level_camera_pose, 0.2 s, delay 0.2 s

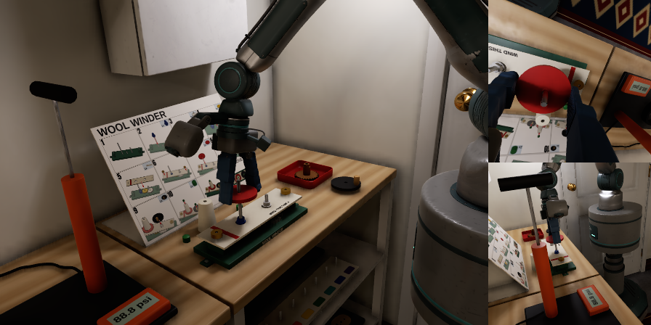R -58 391 782, -15 97 -17, -64 -22 -74, 79. Base. Camera 517, -2 37 93, 100 6 0
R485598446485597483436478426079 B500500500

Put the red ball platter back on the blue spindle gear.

R485608446485597484436478426061
